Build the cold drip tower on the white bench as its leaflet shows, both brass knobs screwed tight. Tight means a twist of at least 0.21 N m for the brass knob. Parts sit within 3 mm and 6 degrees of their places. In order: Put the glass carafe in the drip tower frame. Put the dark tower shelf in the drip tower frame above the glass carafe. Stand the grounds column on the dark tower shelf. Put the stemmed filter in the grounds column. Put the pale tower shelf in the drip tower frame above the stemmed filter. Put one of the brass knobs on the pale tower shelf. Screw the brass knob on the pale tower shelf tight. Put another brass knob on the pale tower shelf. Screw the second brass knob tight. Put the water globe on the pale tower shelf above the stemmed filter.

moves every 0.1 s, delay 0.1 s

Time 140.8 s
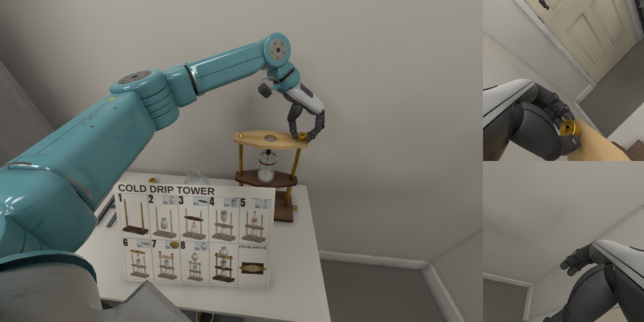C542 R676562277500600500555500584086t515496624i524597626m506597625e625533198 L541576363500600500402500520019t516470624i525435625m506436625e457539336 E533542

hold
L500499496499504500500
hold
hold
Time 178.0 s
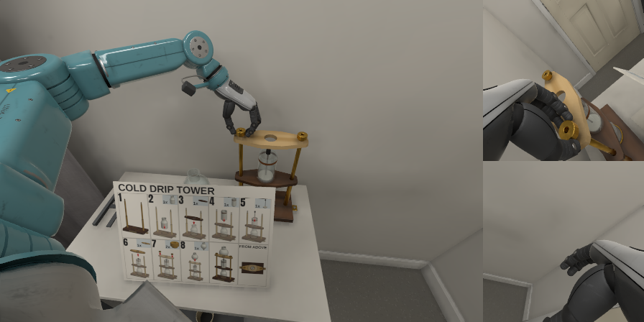C542 R676561277500600500555500584086t515496624i524597626m506597625e625532199 L499576368500600500400500498027t514474624i523432625m506433625e419532330 E533542

L501500500500453500500t501501500m500499500
L501500499500454500500t501501501
L500500499500453499500t501501501i500499501
L500500500500452499500m501499501
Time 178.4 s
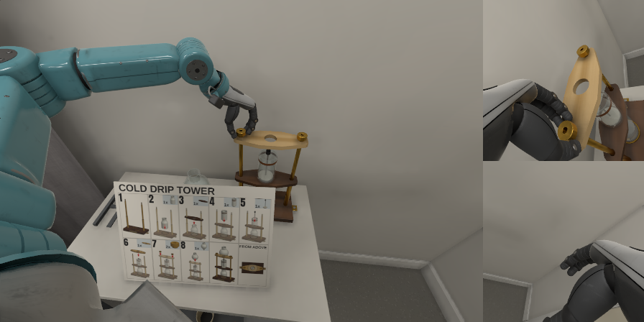C542 R676562277500600500555500584086t515496624i524597626m506597625e625532199 L499576367499600500423499436029t514475624i523432625m506432625e412528327 E533542

L500500501500449500500e524487509
L501500501500446501500
L501499501501444501500i501500500
L500500500501443500500e549488512
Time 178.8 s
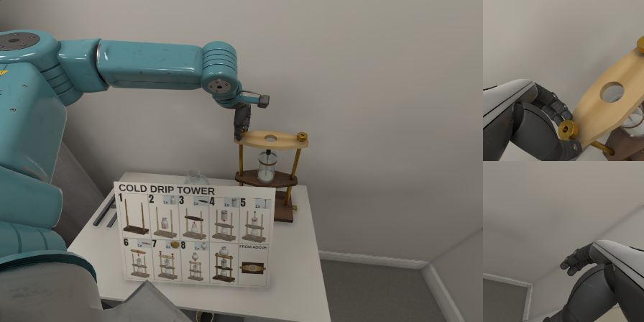C542 R676562277500600500555500584086t515496624i524597626m506597625e625532199 L499576368500600499487499401030t515476624i523431626m507431626e421524330 E533542

L500500500500442500500
L500500500500442501500e554491506
L500501499499443501500t501495500i500506500m500505500e555487501
L500500499499443501500m500506500e554481495
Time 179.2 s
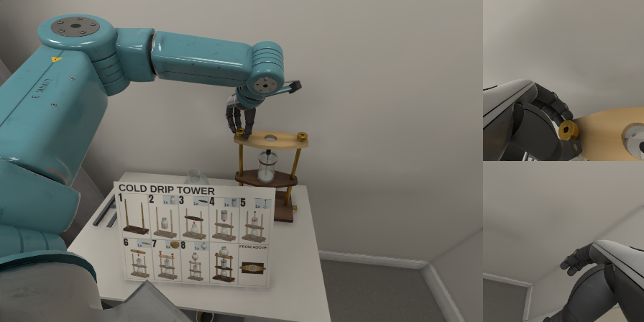C542 R676562277500600500555500584086t515496624i524597626m506597625e625532199 L499576368501600500572499430028t515475624i524432626m507431626e447518334 E533542

L500499499500459501500t500495500
L501498500500502501500t501495499i499503499m500502499e503489496
L500500500500539500500t501491497i499505498m499505497e471491498
L499500499500555500500t501490497i499506498
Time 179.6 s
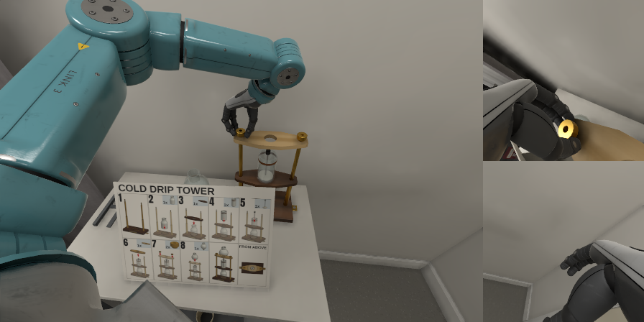C542 R676562277500600500555500584086t515496624i524597626m506597625e625532198 L499576368500600500583500444023t515472624i524435626m507434626e454514332 E533542

L500500499500557500500i499506498m500505498
L500499500500557500500t500488497i499508498m500505498
L500499500500557499500t500487497m500506498
L500499499500557499500e450516490
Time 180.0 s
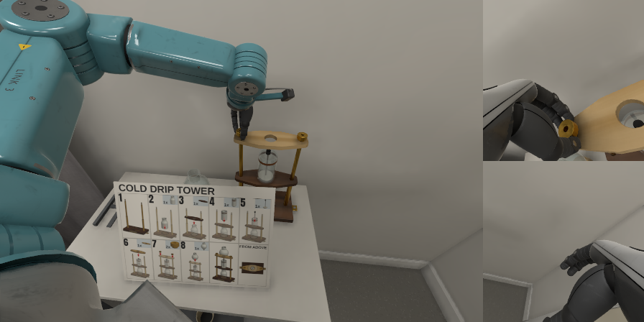C542 R676562277500600500555500584086t515496624i524597626m506597625e625532199 L499576368500600500515500401021t516471624i524436625m506435625e434515331 E533542

L501499499500556500500
L501499500500552500500t500489497
L501499500500549500500t500491497i498507498m500505498
L501499499500547499500t500491498i498506499e486510495
